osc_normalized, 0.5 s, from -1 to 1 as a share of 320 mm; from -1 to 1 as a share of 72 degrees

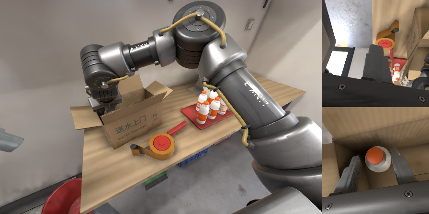R 595 93 144, 57 20 -80, 33 -94 0, 47. L 319 192 299, -1 -50 -87, 100 -1 0, 0. Base. Head -17 38. Camera 133 -25 466, 76 -23 -61, -30 -96 0

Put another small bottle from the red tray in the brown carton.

[0.010, -0.022, 0.245, 0.000, 0.000, 0.000, 0.01, 0.000, 0.000, 0.000, 0.000, 0.000, 0.000, 1.00, 0.000, 0.000, 0.000, 0.000, 0.000]
